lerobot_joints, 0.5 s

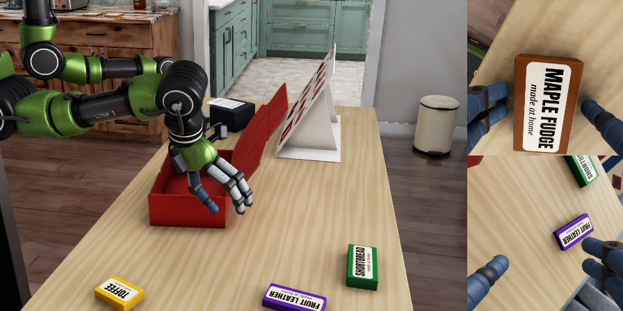R joints 8 11 95 19 -110 29, 591 -259 152, 52 -7 -85, 68 -58 46, 71, tips 0 -44 146, 12 43 147, -12 44 147. L joints 32 -11 96 8 -46 167, 404 413 18, 0 1 -100, 92 39 0, 70, tips 0 44 145, 12 -43 147, -12 -44 147. Torso joints 719. Base. Camera 669 -1037 600, -8 91 -41, 100 9 0
{"right_j1.pos": 8.2, "right_j2.pos": 10.5, "right_j3.pos": 95.1, "right_j4.pos": 19.1, "right_j5.pos": -109.6, "right_j6.pos": 29.0, "right_grip.pos": 56, "right_thumb_x.pos": 0.0, "right_thumb_y.pos": -44.5, "right_thumb_z.pos": 145.9, "right_index_x.pos": 11.5, "right_index_y.pos": 43.4, "right_index_z.pos": 146.7, "right_middle_x.pos": -11.5, "right_middle_y.pos": 43.8, "right_middle_z.pos": 146.8, "left_j1.pos": 32.4, "left_j2.pos": -10.8, "left_j3.pos": 96.4, "left_j4.pos": 8.2, "left_j5.pos": -46.1, "left_j6.pos": 166.7, "left_grip.pos": 56, "left_thumb_x.pos": 0.0, "left_thumb_y.pos": 44.2, "left_thumb_z.pos": 145.4, "left_index_x.pos": 11.5, "left_index_y.pos": -43.1, "left_index_z.pos": 146.6, "left_middle_x.pos": -11.5, "left_middle_y.pos": -43.5, "left_middle_z.pos": 146.5, "t1.pos": 719.3, "forward.pos": 0.0, "left.pos": 0.0, "turn_left.pos": 0.0}

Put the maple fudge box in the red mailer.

{"right_j1.pos": 8.2, "right_j2.pos": 10.6, "right_j3.pos": 95.1, "right_j4.pos": 19.1, "right_j5.pos": -109.6, "right_j6.pos": 29.0, "right_grip.pos": 57, "right_thumb_x.pos": 0.0, "right_thumb_y.pos": -44.8, "right_thumb_z.pos": 145.9, "right_index_x.pos": 11.5, "right_index_y.pos": 43.8, "right_index_z.pos": 146.7, "right_middle_x.pos": -11.5, "right_middle_y.pos": 44.2, "right_middle_z.pos": 146.8, "left_j1.pos": 32.4, "left_j2.pos": -10.8, "left_j3.pos": 96.4, "left_j4.pos": 8.2, "left_j5.pos": -46.2, "left_j6.pos": 166.7, "left_grip.pos": 42, "left_thumb_x.pos": 0.0, "left_thumb_y.pos": 34.8, "left_thumb_z.pos": 145.4, "left_index_x.pos": 11.5, "left_index_y.pos": -34.0, "left_index_z.pos": 146.6, "left_middle_x.pos": -11.5, "left_middle_y.pos": -34.4, "left_middle_z.pos": 146.5, "t1.pos": 719.3, "forward.pos": 0.0, "left.pos": -0.1, "turn_left.pos": 0.0}
